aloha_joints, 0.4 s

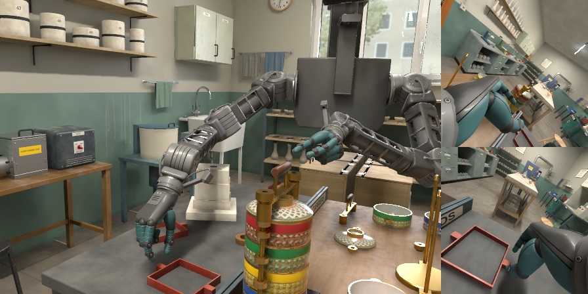R joints 60 31 -50 38 43 -47 32, 764 -429 50, 7 9 -99, 92 -39 3, 18, tips 15 24 125, 16 70 125, 6 44 74, -10 40 66. L joints 41 9 -60 105 -19 -67 136, 585 -125 269, 57 -77 -28, -80 -59 0, 23, tips 15 -20 124, 15 -73 126, 6 -44 74, -10 -40 66. Torso joints 370. Base. Camera 1446 -141 424, -96 -22 -18, -23 97 3
[0.718, 0.161, -1.052, 1.830, -0.328, -1.161, 2.381, 0.24, 0.015, -0.020, 0.124, 0.015, -0.073, 0.126, 0.006, -0.044, 0.074, -0.010, -0.040, 0.066, 1.050, 0.538, -0.873, 0.668, 0.747, -0.813, 0.550, 0.19, 0.015, 0.024, 0.125, 0.016, 0.070, 0.125, 0.006, 0.044, 0.074, -0.010, 0.040, 0.066, 0.370, 0.000, 0.000, 0.000]

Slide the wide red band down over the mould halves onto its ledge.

[0.718, 0.162, -1.051, 1.831, -0.326, -1.160, 2.380, 0.24, 0.015, -0.020, 0.124, 0.015, -0.074, 0.126, 0.006, -0.044, 0.075, -0.010, -0.040, 0.067, 1.048, 0.481, -0.867, 0.550, 0.753, -0.738, 0.506, 0.13, 0.015, 0.027, 0.125, 0.015, 0.067, 0.125, 0.006, 0.044, 0.075, -0.010, 0.040, 0.066, 0.370, 0.000, 0.000, 0.000]
